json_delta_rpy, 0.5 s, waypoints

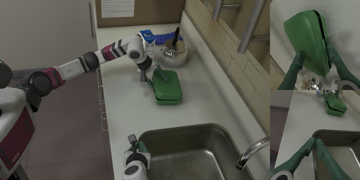R 513 107 73, -9 86 -50, 99 10 0, 0. L 536 475 77, 52 14 -84, -82 -20 -54, 60. Camera 574 -418 875, -12 71 -70, 98 19 3

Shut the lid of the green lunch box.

{"left": {"position": {"x": -24.9, "y": -7.4, "z": -25.6}, "rotation": {"roll": 0.5, "pitch": -3.0, "yaw": 1.0}}}
